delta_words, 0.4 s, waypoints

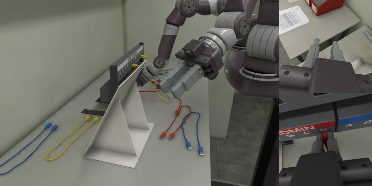R -48 474 1099, -67 72 19, 27 -1 96, 14. L 69 198 459, -70 53 -48, -56 0 83, 29. Base. Camera 563, 0 41 91, 100 1 0

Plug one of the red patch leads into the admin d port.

R left 6 up 2 away 2 tipleft 1 close 14 L left 3 down 1 away 1 tipaway 0 B500500500
